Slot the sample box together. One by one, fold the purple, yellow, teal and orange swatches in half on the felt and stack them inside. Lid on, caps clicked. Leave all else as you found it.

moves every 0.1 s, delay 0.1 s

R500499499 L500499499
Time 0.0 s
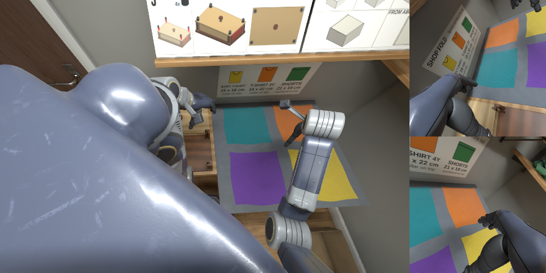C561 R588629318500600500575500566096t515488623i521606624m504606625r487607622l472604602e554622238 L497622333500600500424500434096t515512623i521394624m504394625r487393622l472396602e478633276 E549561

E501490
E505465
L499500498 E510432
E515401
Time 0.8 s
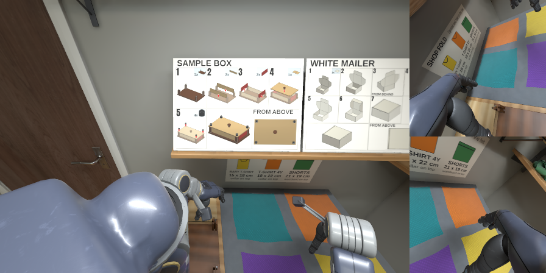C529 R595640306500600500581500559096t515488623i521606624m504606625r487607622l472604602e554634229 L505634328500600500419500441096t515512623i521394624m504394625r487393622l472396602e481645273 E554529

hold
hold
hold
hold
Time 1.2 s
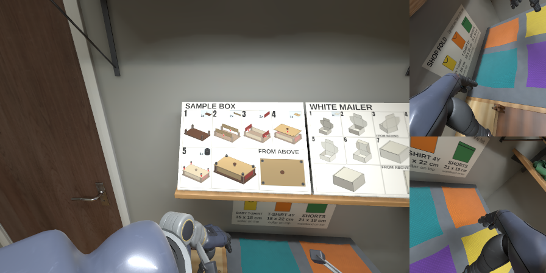C520 R597644303500600500582500557096t515488623i521606624m504606625r487607622l472604602e554637227 L508638328500600500418500443096t515512623i521394624m504394625r487393622l472396602e483649273 E555520

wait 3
E514509
E541527
E574548
E596562
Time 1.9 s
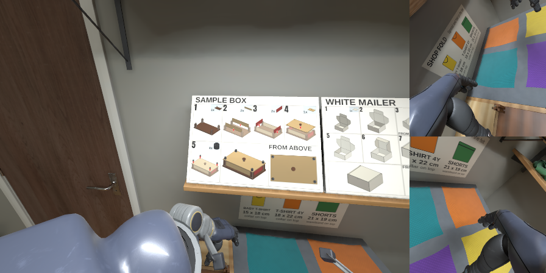C524 R603642293500600500587500549096t515488623i521606624m504606625r487607622l472604602e554636222 L518636327500600500413500451096t515512623i521394624m504394625r487393622l472396602e487647275 E561524

E599564
E581552
E549532
hold
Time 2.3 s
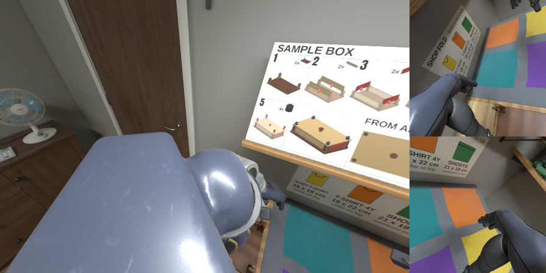C538 R621637249500600500599500512096t515488623i521606624m504606625r487607622l472604602e548630202 L554631313500600500401500488096t515512623i521394624m504394625r487393622l472396602e506642277 E583538

hold
hold
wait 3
E498501
E484505
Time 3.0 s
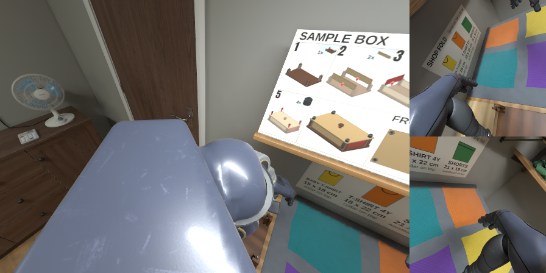C540 R622636243500600500600500507096t515488623i521606624m504606625r487607622l472604602e547630200 L558630310500600500400500493096t515512623i521394624m504394625r487393622l472396602e509641276 E586540

E460511
E430520
E401528
E375535
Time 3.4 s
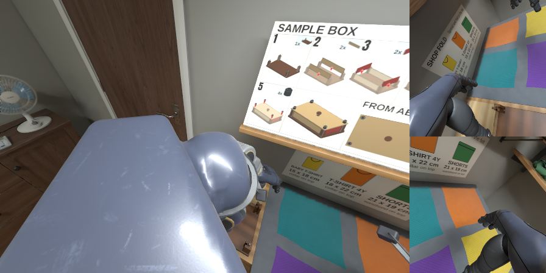C542 R618635261500600500598500521096t515488623i521606624m504606625r487607622l472604602e550629207 L546629318500600500402500479096t515512623i521394624m504394625r487393622l472396602e502640278 E578542

E355541
E342545
E335547
E336547
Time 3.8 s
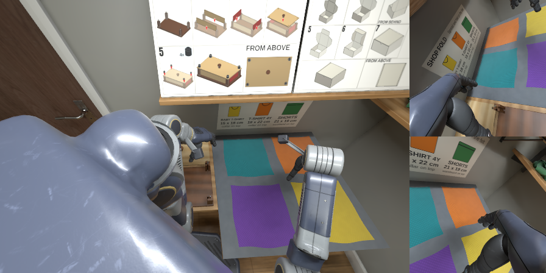C552 R580632323500600500570500572096t515488623i521606624m504606625r487607622l472604602e553625241 L488626331500600500430500428096t515512623i521394624m504394625r487393622l472396602e474636272 E544552

E344545
E360540
E382534
E409526
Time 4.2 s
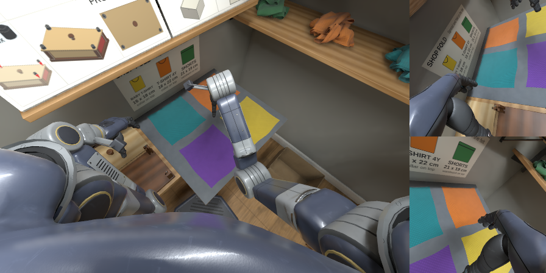C563 R502628356500600500508500600096t515488623i521606624m504606625r487607622l472604602e534621275 L427622303500600500492500400096t515512623i521394624m504394625r487393622l472396602e453633249 E504563

E440517
hold
hold
hold
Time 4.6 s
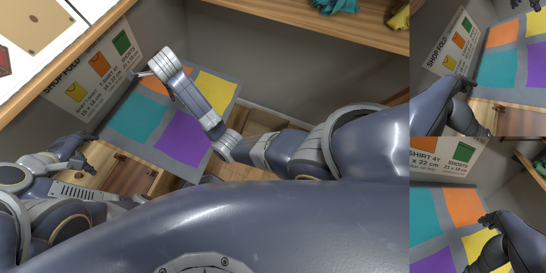C569 R463626352500600500476500597096t515488623i521606624m504606625r487607622l472604602e519620286 L408620278500600500524500403096t515512623i521394624m504394625r487393622l472396602e450631235 E486569

hold
hold
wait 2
E493496
E473483
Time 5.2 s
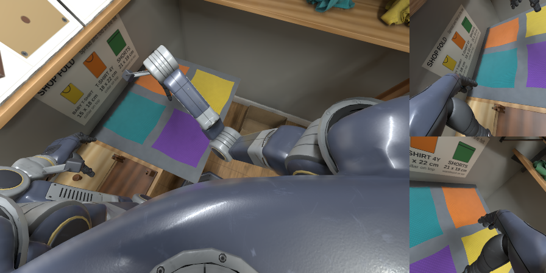C569 R461626351500600500474500597096t515488623i521606624m504606625r487607622l472604602e518620286 L407620277500600500526500403096t515512623i521394624m504394625r487393622l472396602e450631234 E485569

E444465
E411445
E382428
E362415
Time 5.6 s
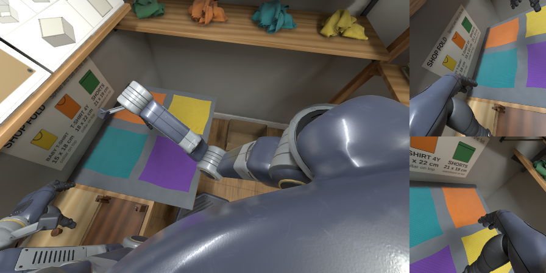C559 R432629335500600500450500587096t515488623i521606624m504606625r487607622l472604602e504623287 L399623249500600500550500413096t515512623i521394624m504394625r487393622l472396602e452634219 E470560

E353409
E354410
E367418
E390432
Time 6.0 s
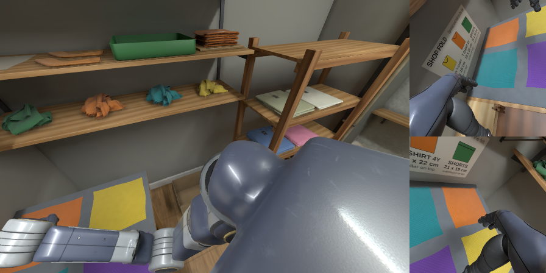C537 R384637272500600500409500541096t515488623i521606624m504606625r487607622l472604602e471631275 L408631183500600500591500459096t515512623i521394624m504394625r487393622l472396602e468642190 E434537

E421451
hold
hold
hold
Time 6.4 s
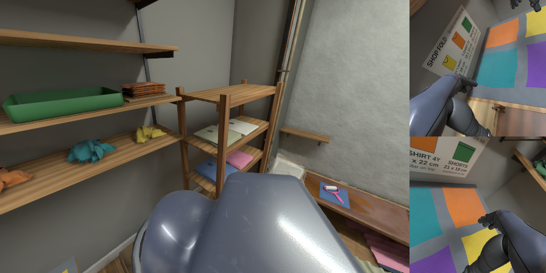C525 R376642231500600500400500509096t515488623i521606624m504606625r487607622l472604602e457635263 L428636155500600500600500491096t515512623i521394624m504394625r487393622l472396602e482647181 E415525

hold
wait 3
B500500501
B498502507
B495505517
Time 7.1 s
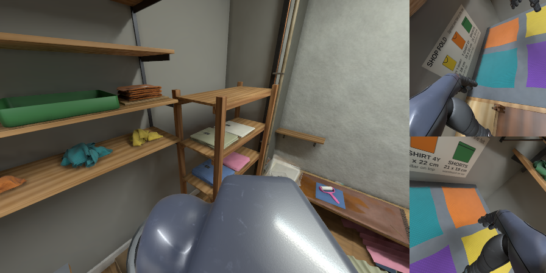C525 R376642230500600500400500507096t515488623i521606624m504606625r487607622l472604602e456635262 L429636154500600500600500492096t515512623i521394624m504394625r487393622l472396602e483647181 E414525

B491508527
R503499498 B488511537
B485513546
B482515555
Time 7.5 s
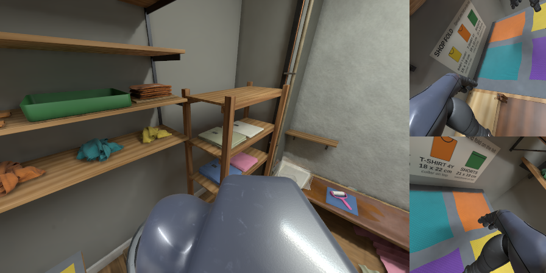C525 R376642230500600500400500507096t515488623i521606624m504606625r487607622l472604602e457636261 L429636154500600500600500492096t515512623i521394624m504394625r487393622l472396602e484647180 E414525

B480517562
B478519568
B477520573
B475521577
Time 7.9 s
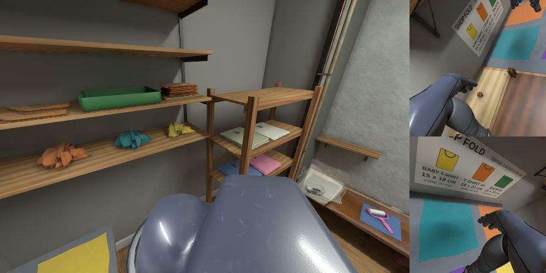C525 R376642230500600500400500507096t515488623i521606624m504606625r487607622l472604602e457636262 L429636154500600500600500492096t515512623i521394624m504394625r487393622l472396602e483647181 E414525

B474522579
B474522579
B475521578
B475520576
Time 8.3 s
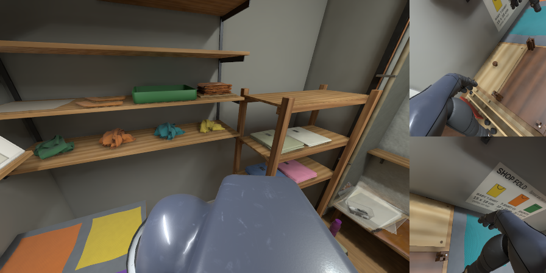C525 R376642230500600500400500507096t515488623i521606624m504606625r487607622l472604602e457636262 L429636155500600500600500492096t515512623i521394624m504394625r487393622l472396602e483647181 E414525

B476520572
B478519567
B481517561
B483515554
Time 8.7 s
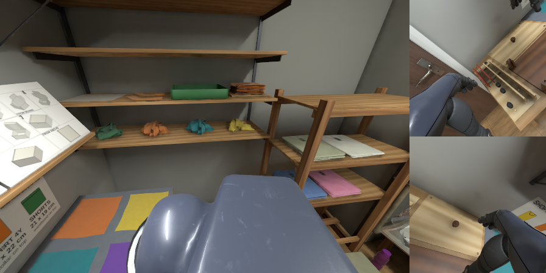C525 R376642230500600500400500507096t515488623i521606624m504606625r487607622l472604602e456636262 L429636155500600500600500492096t515512623i521394624m504394625r487393622l472396602e483647181 E414525

B486513546
B489510537
B492507526
B495505516
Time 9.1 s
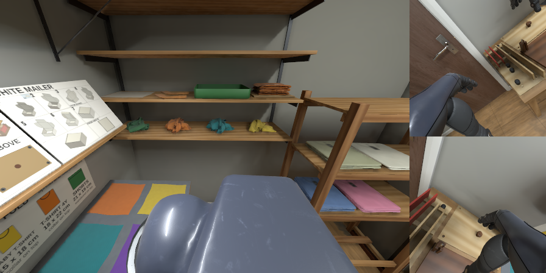C525 R376642230500600500400500507096t515488623i521606624m504606625r487607622l472604602e456636263 L428636155500600500600500492096t515512623i521394624m504394625r487393622l472396602e482647182 E414525

hold
hold
hold
hold
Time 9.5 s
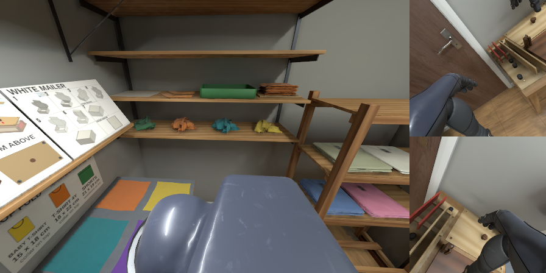C525 R375642230500600500400500507096t515488623i521606624m504606625r487607622l472604602e456636262 L428636155500600500600500492096t515512623i521394624m504394625r487393622l472396602e483647181 E414525

hold
R502499500
E507503
E527511
